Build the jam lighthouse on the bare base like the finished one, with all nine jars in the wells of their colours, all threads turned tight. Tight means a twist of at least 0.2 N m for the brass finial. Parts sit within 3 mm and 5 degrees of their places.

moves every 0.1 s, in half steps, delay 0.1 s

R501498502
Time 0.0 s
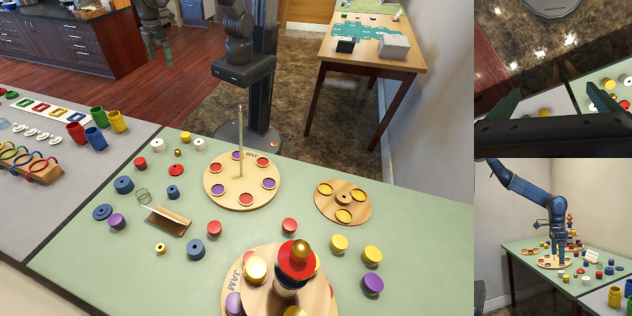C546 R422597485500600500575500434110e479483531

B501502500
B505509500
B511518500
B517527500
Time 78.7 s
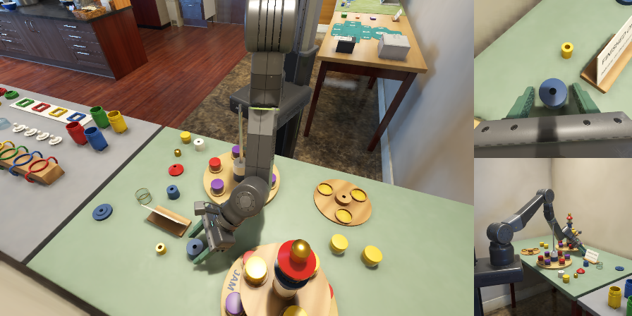C546 R468653311435573479468500595064e517536374

hold
hold
hold
hold
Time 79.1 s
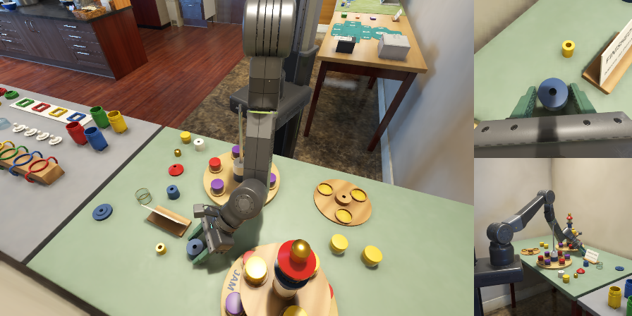C546 R468654311435573478468500595046e517537374

R499496503
R499480503
R502460504
R509438505
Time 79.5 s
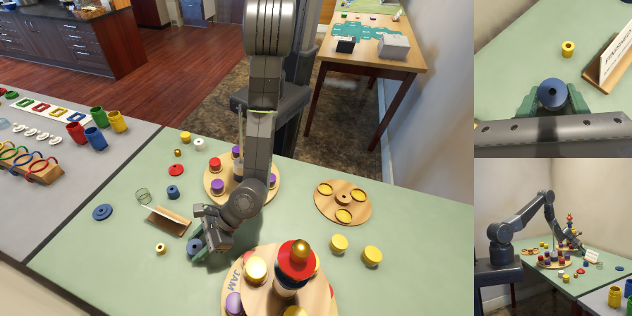C546 R468652311435573478468500595046e518534375

R520424508
R541414515500502500500
R564410522
R584418530
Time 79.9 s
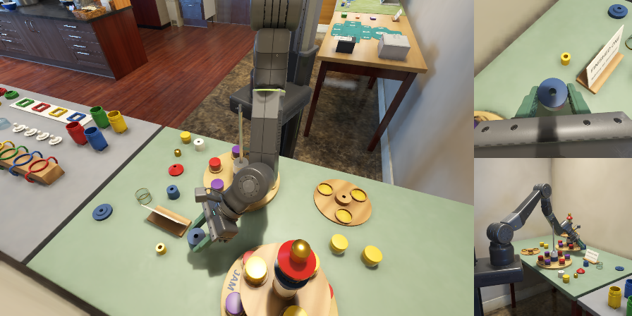C546 R474635313435573478468500595046e525520383

R594428536
R592432546
R583430555
R573428567
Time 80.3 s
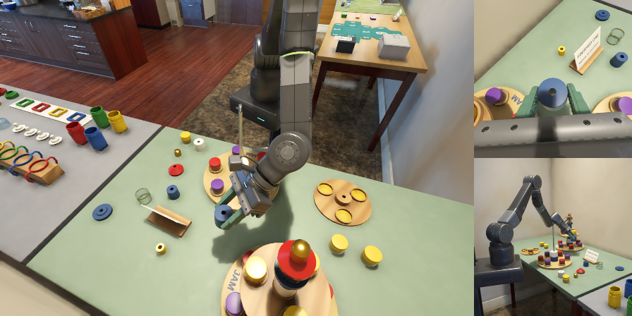C546 R496618322435573478468500595046e537506395

R566428575
R554426583
R545426587
R536424591
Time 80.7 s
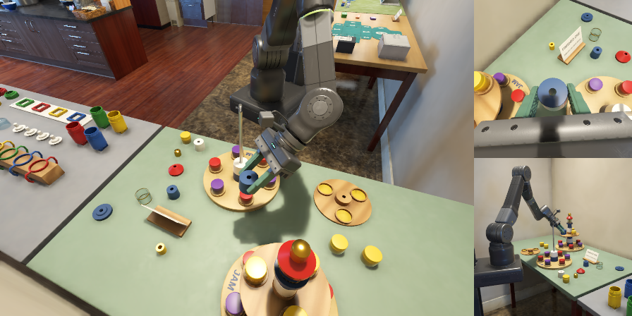C546 R507604337435573478468500595046e543492413

R527424596
R520426599
R515426598
R510430593
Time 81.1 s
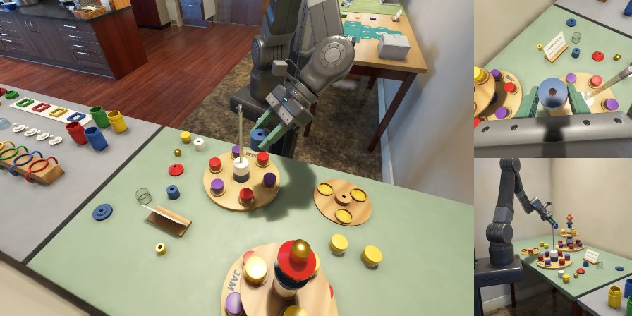C546 R513589357435573478468500595046e542481437

R505436587
R501448571
R499458556
R498468541
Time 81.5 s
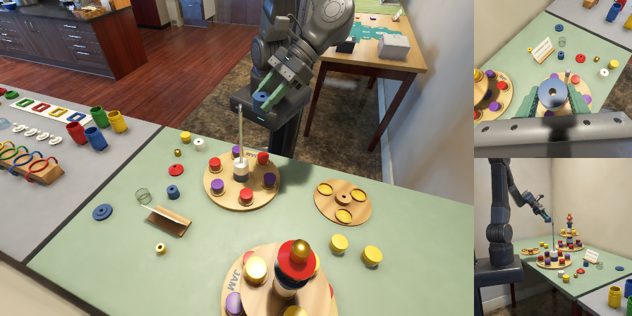C546 R514575375435573478468500595046e537476457

R497476530
R497488517
R499496507
hold
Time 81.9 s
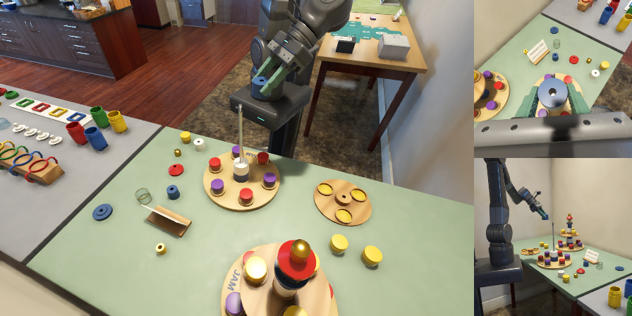C546 R514572379435573479469500595046e535475463

hold
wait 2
R497500499
hold
R497500499
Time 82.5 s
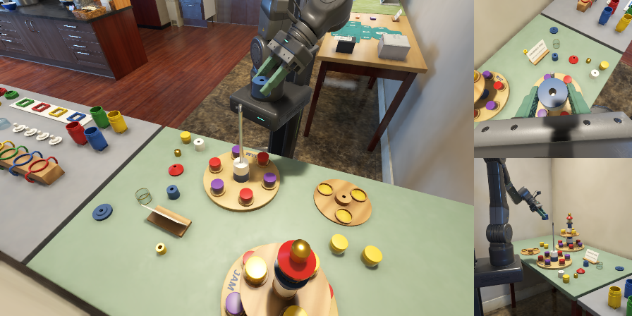C546 R514572379435573479469500595046e535475463

hold
hold
hold
R485500496
R467500492
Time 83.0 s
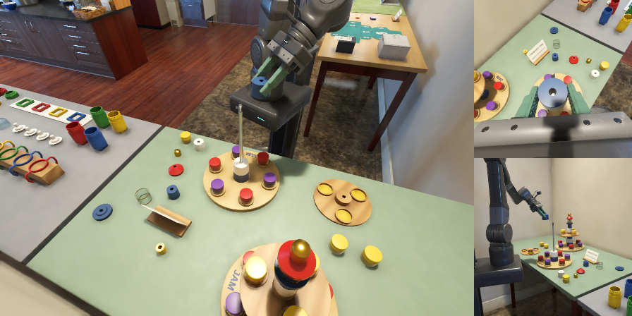C546 R513572378435573479469500595046e535475462

R454502487
R450504484
R454508484
R465512488
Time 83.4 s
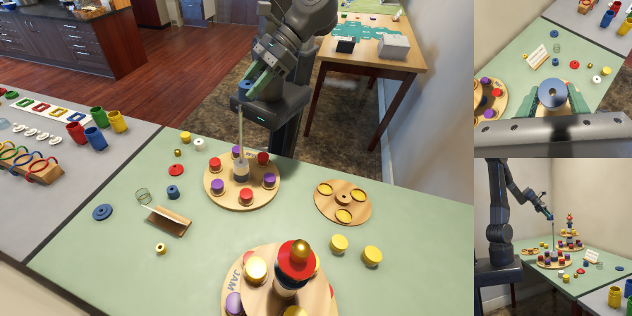C546 R502574375435573479469500595046e534476460

R479516494
R491520500
R498518501
R500512500
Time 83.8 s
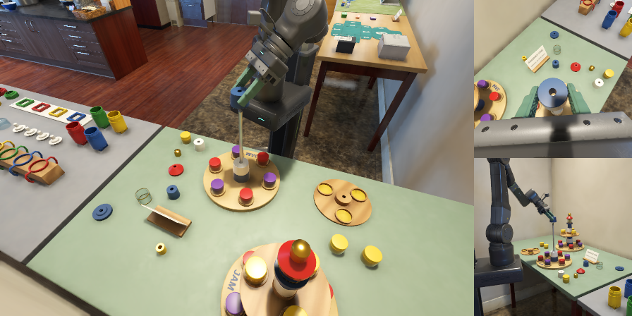C546 R500577374435573479469500595046e535476456

R499506503
R499502503
hold
hold
R498526501
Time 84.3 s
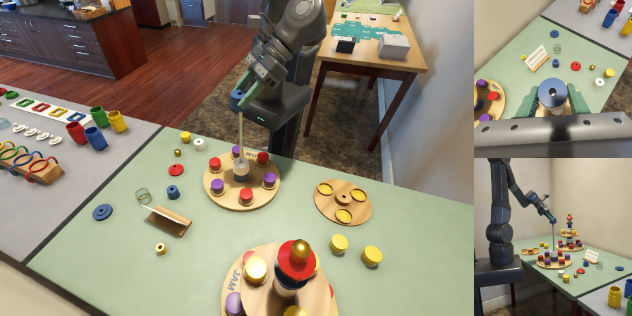C546 R500578374435573479469500595046e535476456

R498554501
R500580500
R500594500
R498604501
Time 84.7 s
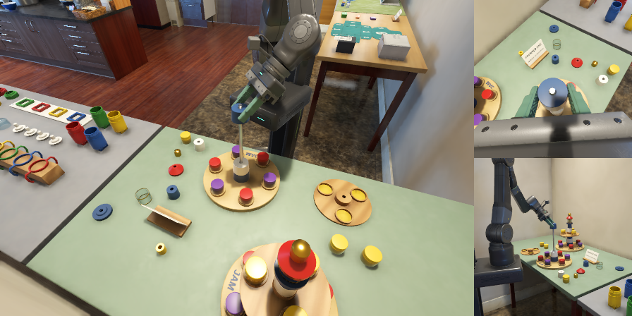C546 R500594374435573479469500595046e537479442

R498606501
R498606501
R500600500
R500586500
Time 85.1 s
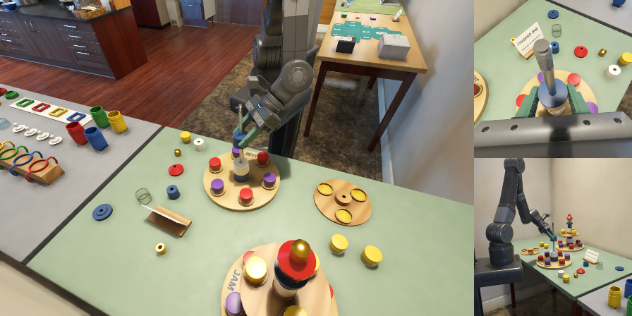C546 R500616374435573479469500595046e537489418

R498570501
R498552501
R498540501
R498528501
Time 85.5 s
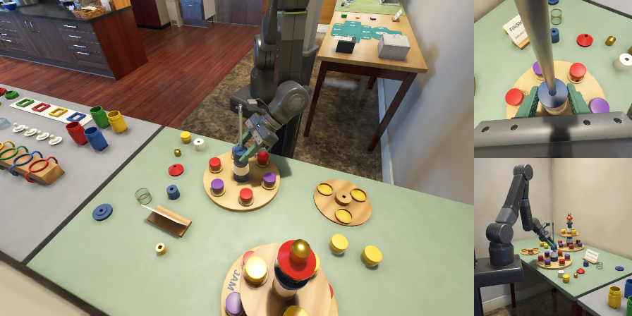C546 R500629374435573479469500595046e536497405

R498520501
R500510500
hold
hold
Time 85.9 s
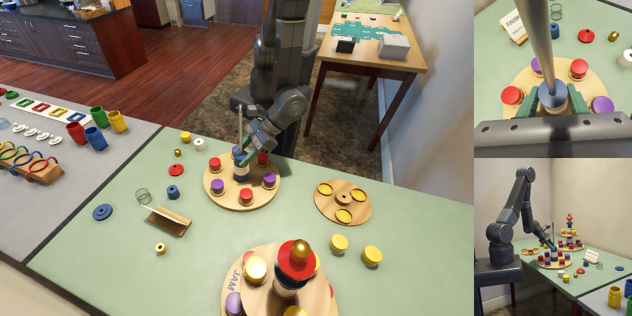C546 R500631374435573479469500595046e536500402

R499500503499500498513
hold
hold
hold
R498500501
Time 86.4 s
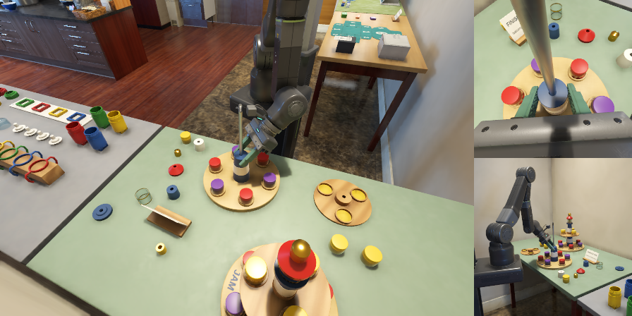C546 R500632374435573479469500595059e535500402

hold
R501498502
R512486505
R522474509
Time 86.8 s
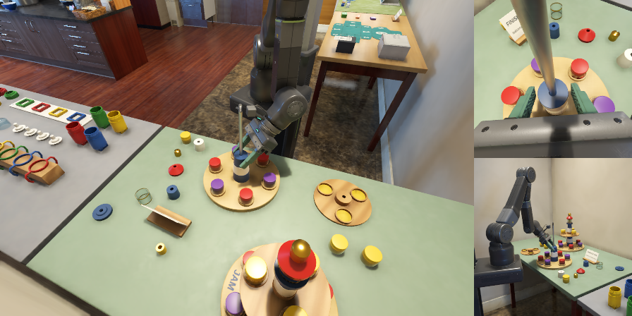C546 R500631374436573479469500595059e536499403

R538464510
R555462507500500500503
R581480492
R599502476500502500500
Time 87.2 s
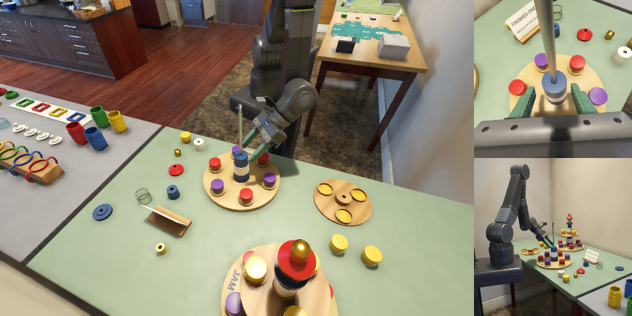C546 R510624375436573479469500595059e547494411

R608514467
R608518467500502500500
R608518467500504500500
R608520465
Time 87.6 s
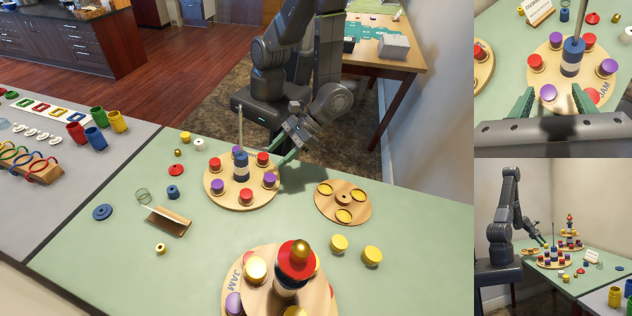C546 R537628367435573480471500596062e566500410

R607520463500502500500
R607520463500502500500
R608522465500502500500
R606524466500502500500
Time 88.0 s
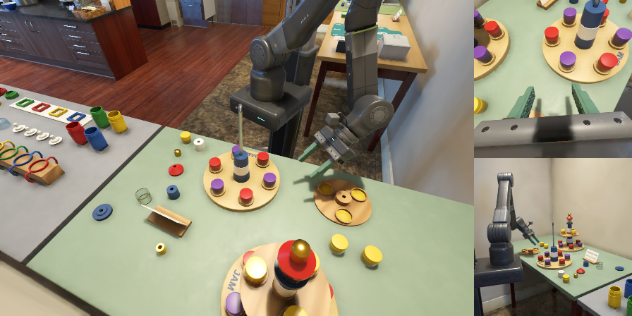C546 R557632360434573481472500596062e581509409

R598524468
R587522468
R572520474499500498500
R556520482
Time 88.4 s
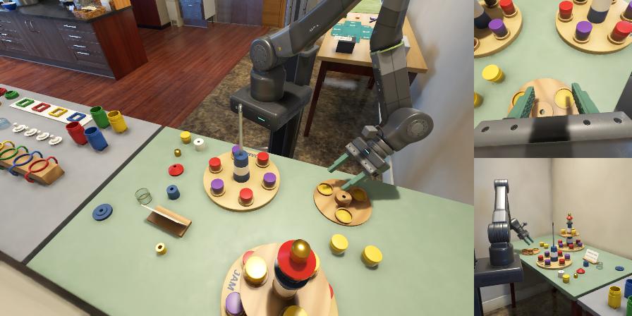C546 R578637353434573482473500596062e592519408

R537520489
R522520491
R509512496
hold
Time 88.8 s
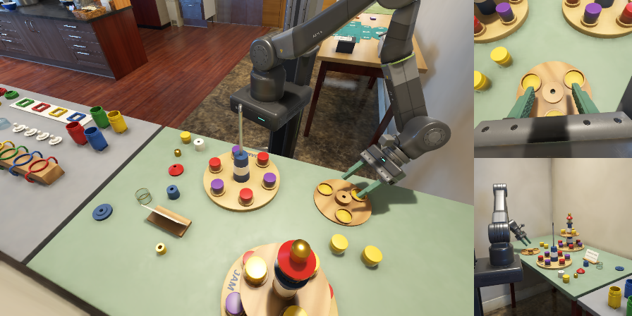C546 R585642351434573482473500596062e596524407

hold
hold
hold
R490518498
R482538495
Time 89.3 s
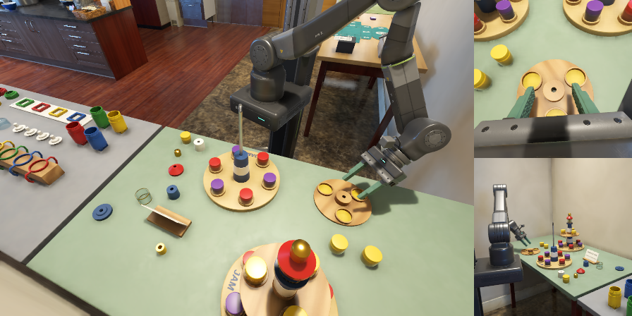C546 R585643351434573481473500596062e596525406

R482542495
R485534496
R488528499
R490522498500500500472
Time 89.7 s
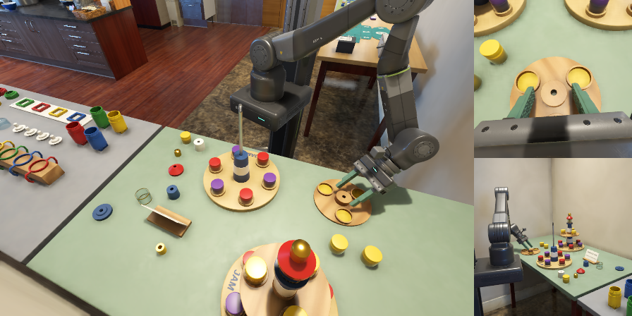C546 R582652350434573482473500596062e597530402

R493510499
hold
hold
hold
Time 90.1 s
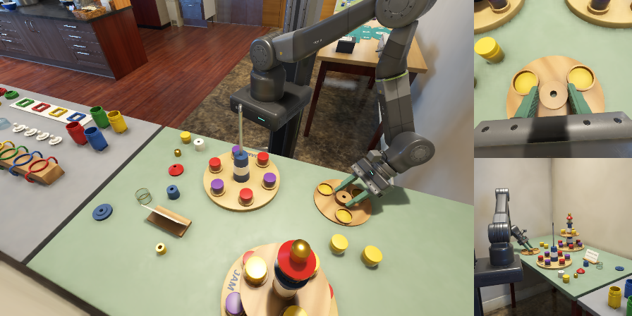C546 R581652349434573482473500596047e597531402

hold
R499496503
R499480503
R498458501500504500500
R498434501500510500500
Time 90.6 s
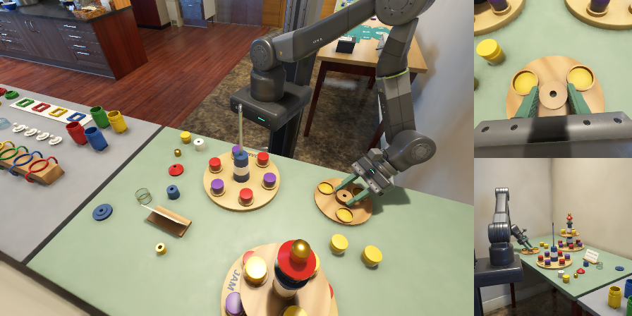C546 R581647350434573483475500597047e596528403

R498414501500516500500
R490394503500526500500
R482380504500534500500
R470376508500538500500
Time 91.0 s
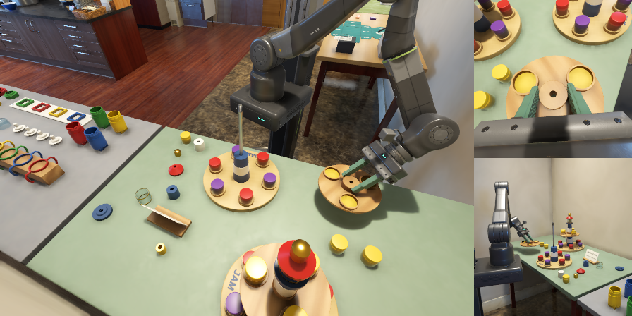C546 R579627350432573494492500600047e589516407

R460378513500542500500
R445384516500544500500
R434390519501544502500
R419400522501546502500
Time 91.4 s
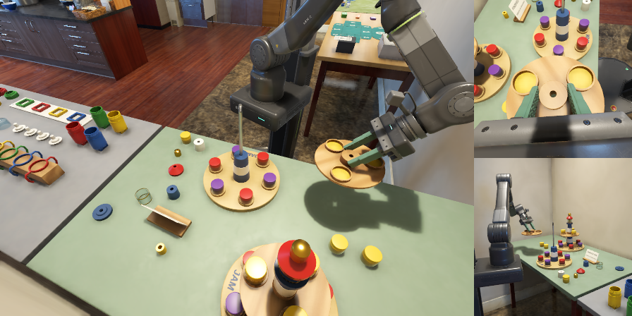C546 R569602353434574516523500597047e576504411

R412410525501546502500
R404420527501546502500
R401426529498544501500
R396432529498542501500
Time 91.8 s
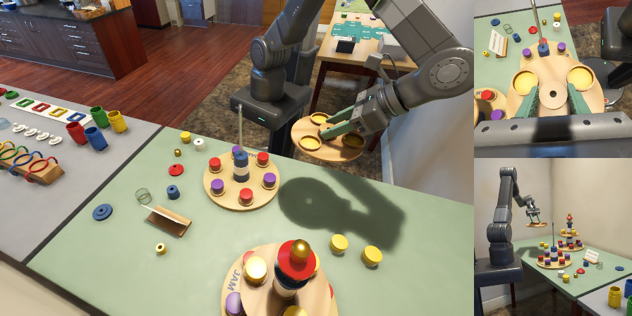C546 R549585359443574537554500584047e560496414

R394434530501538502500
R395436532501536502500
R395440532500532500500
R395446532500522500500
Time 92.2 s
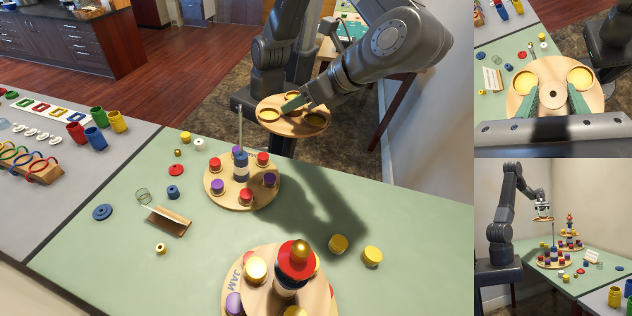C546 R526571365455574551575500566047e546489419

R399456530501514502500
R417478525
R436500520
R461518512
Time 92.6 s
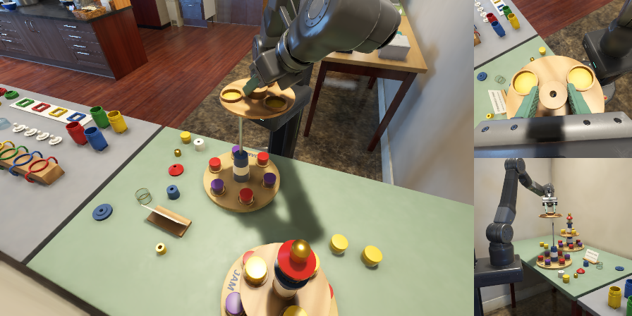C546 R508567370458573554579500561047e538487423

R481526507
R495520503
hold
hold
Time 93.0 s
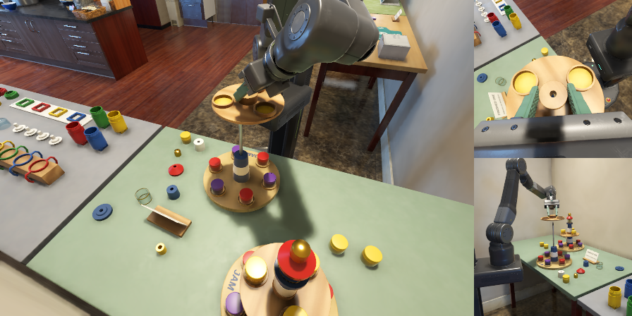C546 R506571371458573554579500562047e537487421

hold
hold
hold
R502498504
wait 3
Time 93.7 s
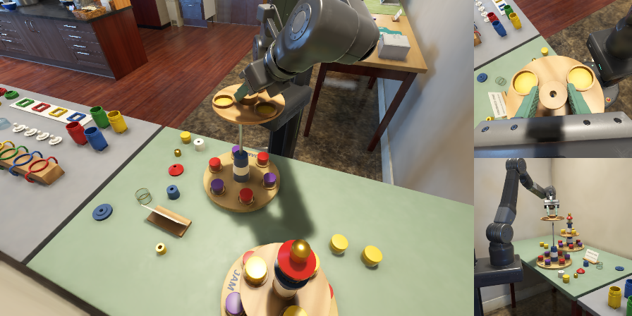C546 R506571371458573554579500562047e537487422

R489498514
R480502528
R476506532
R480512528
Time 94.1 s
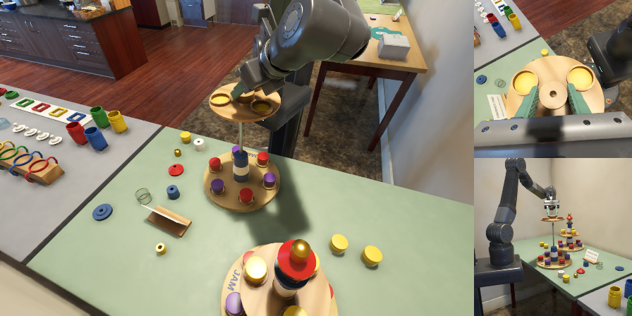C546 R503571375458573554579500562047e536486424

R488516517
R495520509
R499518503
R499512503
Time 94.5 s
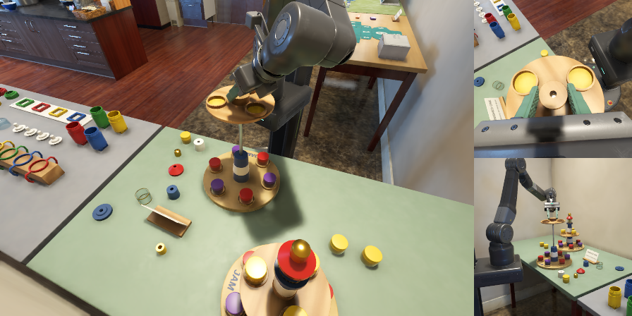C546 R501576377458573554579500562047e535486424

R499504503
R499500503
hold
hold
R499526503
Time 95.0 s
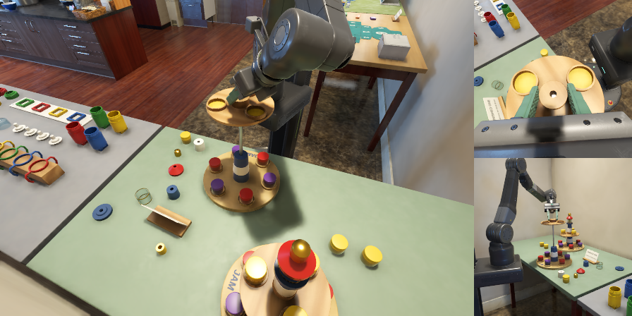C546 R501576377458573554579500562047e535486423

R499556503
R501582502
R501596502
R501606502
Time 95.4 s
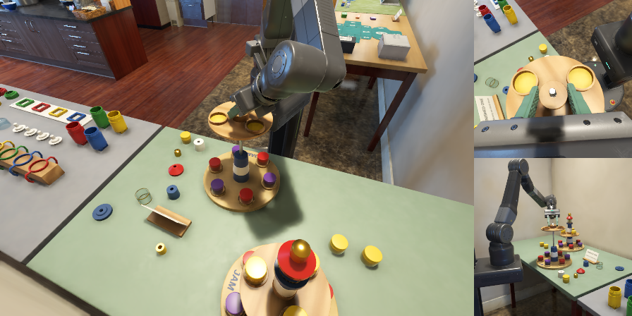C546 R501593377458573554579500562047e536491415

R499604503
R498590501
R499574503
R501556502
